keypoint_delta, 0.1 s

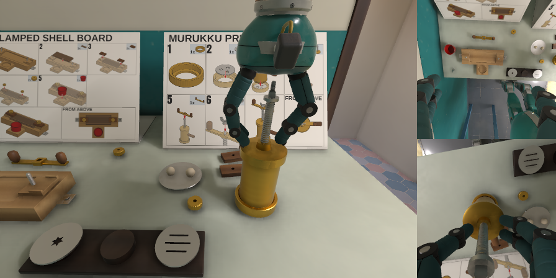R 79 131 255, 0 100 0, -99 0 11, 36, tips 0 -27 145, 12 26 147, -12 26 147. L -367 -165 265, 0 100 0, 100 0 -2, 126, tips 0 75 145, 12 -74 147, -12 -74 147. Base. Head 1 29. Camera 266, 0 48 88, 100 0 0

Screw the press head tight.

R500500498500500531500500470t500500500i500500500m500500500 L500501500 B500500500
